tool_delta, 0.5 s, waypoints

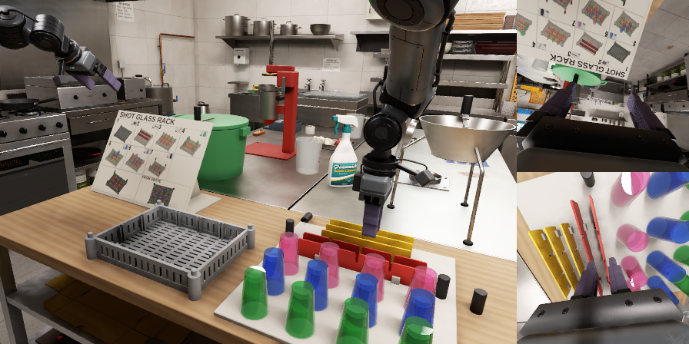R 247 334 673, 0 100 0, -48 0 -88, 24. L -467 90 1095, 30 64 71, -92 0 38, 94. Base. Camera 1307, 1 31 95, 100 -3 0

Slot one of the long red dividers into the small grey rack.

R500498503501500497500 L503507498500500500500 B500500500
